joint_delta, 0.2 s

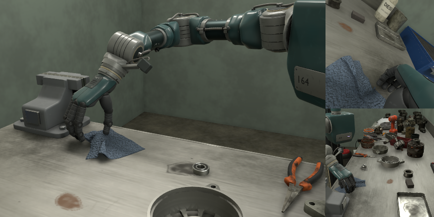R joints 77 69 -83 113 -115 50 -151, 548 -210 18, 7 3 -100, 92 37 8, 54, tips 15 10 124, 21 78 126, 4 78 125, -13 79 121, -28 81 109. Torso joints 648. Camera 627 507 327, -32 -89 -33, -94 34 0

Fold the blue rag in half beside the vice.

R514499510509510524507495t500504500i500497500m500497500r500497500l500497500
